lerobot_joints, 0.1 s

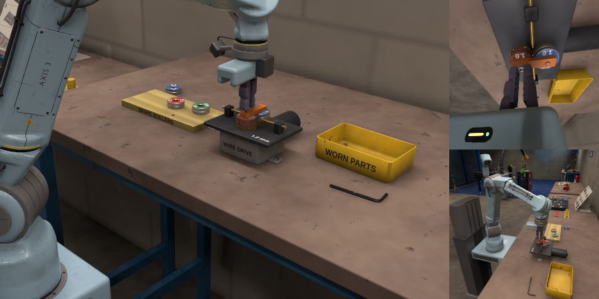R joints 52 16 34 96 -33 83 45, 472 -187 112, 1 0 -100, 99 10 1, 8. Torso joints 458. Camera -307 -804 478, 68 59 -43, 66 -75 2
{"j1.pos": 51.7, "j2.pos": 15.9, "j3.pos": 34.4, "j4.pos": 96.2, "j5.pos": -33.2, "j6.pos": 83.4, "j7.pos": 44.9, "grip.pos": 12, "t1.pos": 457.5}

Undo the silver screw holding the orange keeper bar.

{"j1.pos": 54.9, "j2.pos": 16.1, "j3.pos": 38.6, "j4.pos": 96.8, "j5.pos": -34.4, "j6.pos": 83.1, "j7.pos": 20.8, "grip.pos": 0, "t1.pos": 457.5}
